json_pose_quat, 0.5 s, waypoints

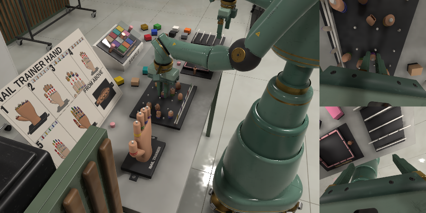R 366 -189 107, 0 0 -100, 0 -100 0, 110. L 434 288 27, 0 -1 -100, 100 -1 0, 16. Base. Camera 46 1017 693, 36 -65 -67, -87 -49 1
{"right": {"position": [0.366, -0.189, 0.107], "rotation": [0.000, 1.000, 0.000, 0.000], "gripper": 0.110}, "left": {"position": [0.434, 0.288, 0.027], "rotation": [0.003, 0.709, 0.705, -0.005], "gripper": 0.016}, "base": [0.000, 0.000, 0.000]}

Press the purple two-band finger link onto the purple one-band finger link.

{"left": {"position": [0.432, 0.294, 0.067], "gripper": 0.000}}
